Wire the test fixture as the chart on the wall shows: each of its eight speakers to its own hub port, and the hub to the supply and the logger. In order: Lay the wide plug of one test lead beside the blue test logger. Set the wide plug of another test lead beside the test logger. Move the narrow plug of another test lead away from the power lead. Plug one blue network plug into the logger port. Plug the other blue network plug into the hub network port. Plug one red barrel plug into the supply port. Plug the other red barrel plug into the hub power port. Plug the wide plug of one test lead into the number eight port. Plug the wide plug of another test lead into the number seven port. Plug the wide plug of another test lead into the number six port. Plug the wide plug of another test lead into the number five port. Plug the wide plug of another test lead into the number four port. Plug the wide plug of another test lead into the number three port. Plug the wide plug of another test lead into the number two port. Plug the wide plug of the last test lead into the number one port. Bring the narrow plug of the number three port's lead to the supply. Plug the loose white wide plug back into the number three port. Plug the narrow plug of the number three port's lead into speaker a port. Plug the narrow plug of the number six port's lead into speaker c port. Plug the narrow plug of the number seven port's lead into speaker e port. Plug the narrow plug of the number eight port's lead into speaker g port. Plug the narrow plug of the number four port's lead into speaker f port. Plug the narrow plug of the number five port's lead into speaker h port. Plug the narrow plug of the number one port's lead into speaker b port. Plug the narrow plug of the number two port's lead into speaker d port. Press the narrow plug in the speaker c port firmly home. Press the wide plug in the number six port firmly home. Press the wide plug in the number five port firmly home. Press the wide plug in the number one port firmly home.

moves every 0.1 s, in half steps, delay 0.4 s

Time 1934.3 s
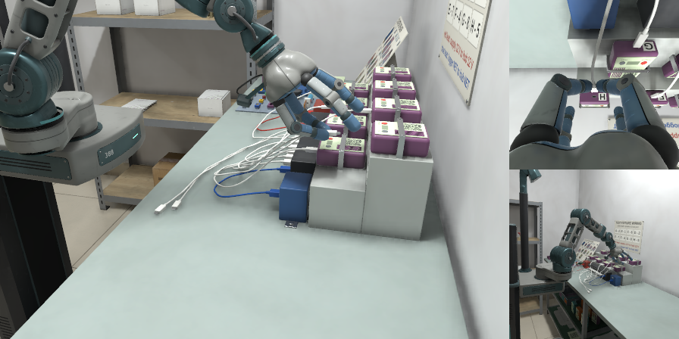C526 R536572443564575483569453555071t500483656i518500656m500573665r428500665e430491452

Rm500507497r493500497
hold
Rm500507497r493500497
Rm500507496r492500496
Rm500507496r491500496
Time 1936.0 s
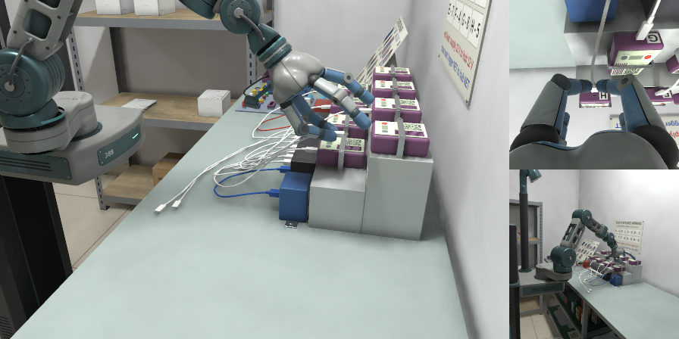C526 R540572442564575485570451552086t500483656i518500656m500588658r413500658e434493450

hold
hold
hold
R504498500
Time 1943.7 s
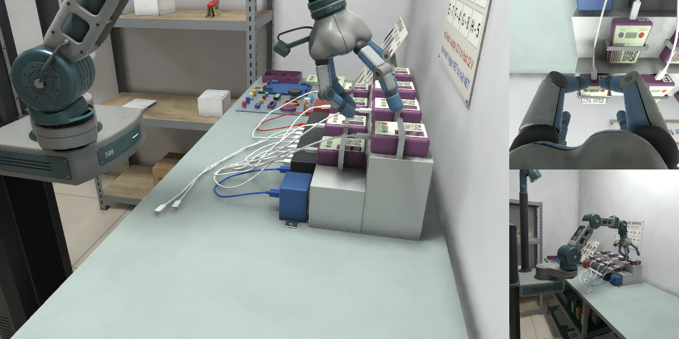C526 R546560440536593490581474553082t500476657i524500657m500578658r418500658e451496451

R426520514500536500500m500488500r513500500
R426522514500538500500m500488500r512500500
R427520512500540500500m500488500r512500500
R427520512499538502500m500488500r512500500
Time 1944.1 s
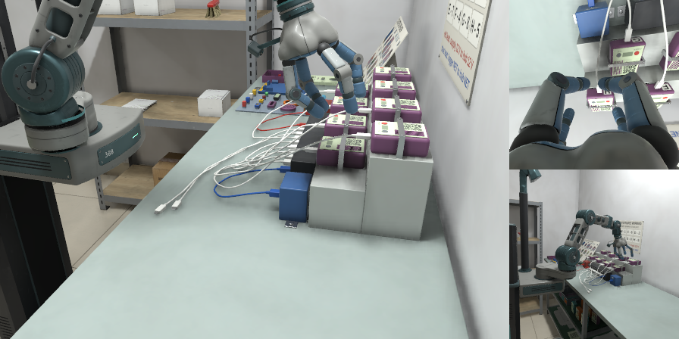C526 R530561442535592484589473536066t500477657i523500657m500563657r434500657e435489453

R428522513499538502500m500488500r512500500
R428522513499540502500m500488500r512500500
R427522512497540501500m500488500r512500500
R427522512497538501500m500488500r512500500
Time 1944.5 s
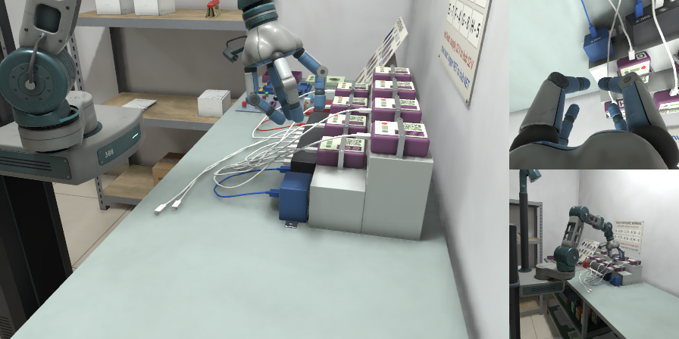C526 R514566445530592474595471510052t500477657i523500657m500548658r449500657e426486455

R428522513499538502500m500488500r512500500
R428520513499538502500m500495500r512500500e478504507
R428522513499538502500m500494500r505500500
R427522512500538500500r505500500
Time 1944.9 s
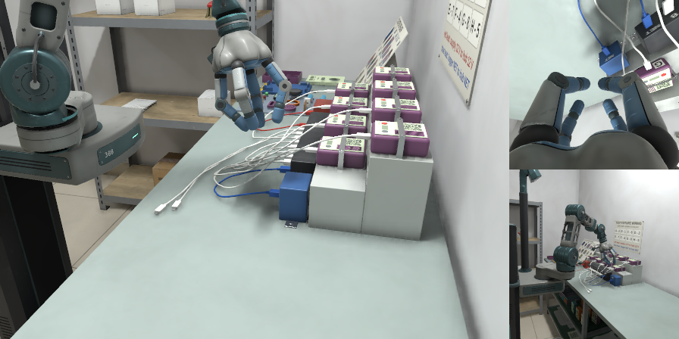C526 R500570447523592467595471486039t500477657i523500657m500535658r461500657e422485456

R431528512500538500500t500502500i496500499m500496499r503500499
R434536511499538502500t500506498i491500497m500492497r508500497
R439554509499536502500t500500501i501500500m500499500r502500500
R446572508499536502500t500498501r500500501
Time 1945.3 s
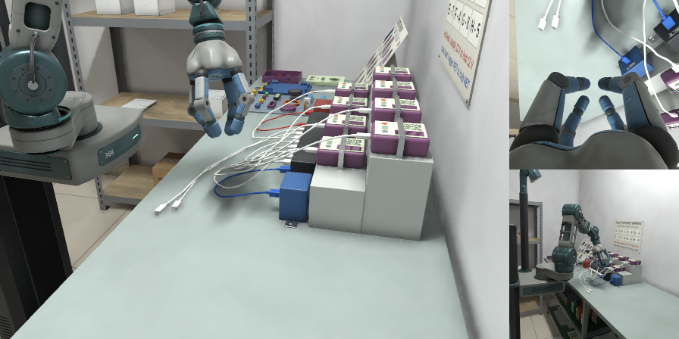C526 R482575450512591460585470457028t500477657i523500657m500525658r474500658e415485457

R453584508502534501500
R461584507502528501500i502500501m500502501
R469564504502522501500
R479542502502514501500m500501500
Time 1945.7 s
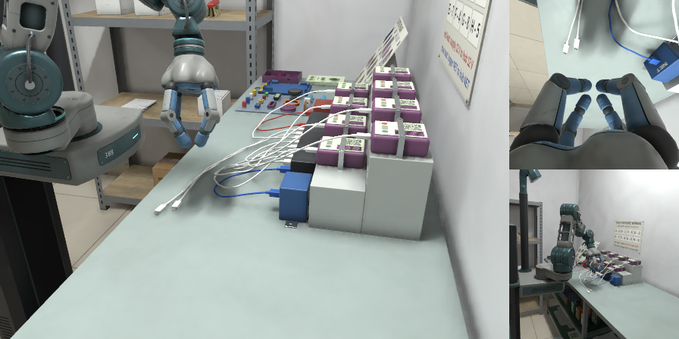C526 R470583452502591458573470438019t500481657i518500656m500519656r480500656e414486459

R490520502
R497506501501502498500
hold
hold
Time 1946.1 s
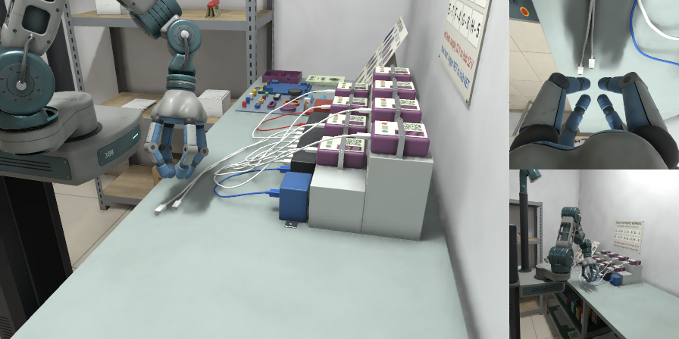C526 R460600453491590458557470424025t500478658i523500657m500522658r478500657e421490464

R503506499502500505500
R503514499503500508500
R504524500503500511500
R504532500503500513500
